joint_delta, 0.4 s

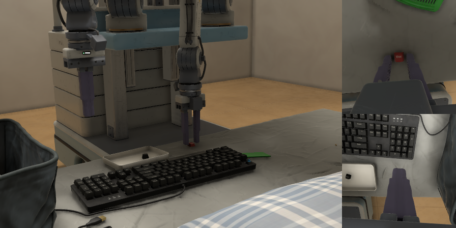R joints 38 48 89 0 42 -34, 669 -486 190, 0 0 -100, -8 -100 0, 0. L joints -50 64 105 -2 10 49, 540 -120 19, 1 0 -100, -6 -100 0, 26. Torso joints 333. Camera 1531 -820 405, -82 52 -24, 54 84 -3

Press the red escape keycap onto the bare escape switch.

R500500500500500500501 L500517490499493501500
